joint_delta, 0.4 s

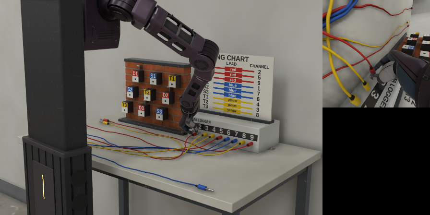R joints 54 32 -111 79 11 -18 -6, 489 -88 41, 65 -18 -74, -9 95 -31, 3, tips 13 29 104, 13 51 105, 6 38 55, -8 35 49, -18 35 44. Torso joints 872. Base. Camera -913 -1335 561, 68 70 -22, 72 -70 0

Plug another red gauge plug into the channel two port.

R514483487467523518499497t502515495i502485495m500500498r499501498l499500499 B500500500
